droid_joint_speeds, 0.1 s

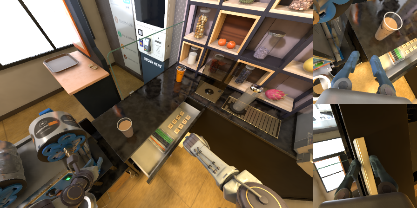R joints 60 11 -23 84 -7 92 103, 321 -412 143, 92 -13 -37, -38 -8 -92, 20. L joints 112 43 62 119 40 25 133, 460 123 415, 64 -31 -71, -43 -90 0, 24. Torso joints 743. Base. Camera 221 -44 958, 50 -36 -79, -59 -81 0

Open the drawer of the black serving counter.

[-0.27, 0.08, -0.03, 0.07, -0.06, 0.34, 0.03, 1.00, 0.00, 0.00, 0.00, 0.00, 0.00, 0.00, 0.00, 0.67, 0.000, 0.000, 0.000, 0.00]
